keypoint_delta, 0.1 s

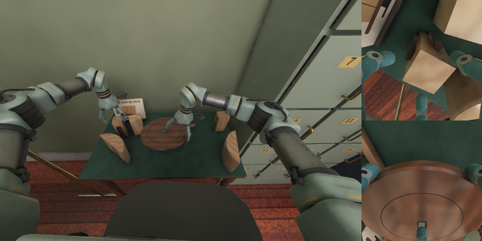R -4 511 427, -18 98 0, -48 -9 -87, 130, tips 0 -70 148, 61 36 147, -69 40 147. L -372 485 502, 0 100 0, 95 0 -30, 82, tips 0 50 147, 42 -24 147, -42 -25 147. Base. Camera 616, 0 71 70, 100 0 0

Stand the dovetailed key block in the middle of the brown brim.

R517516499455501484476483512t500514501i484495502m500500500 L500514499493499504509499498t500495500i496502500m504503500 B500500500
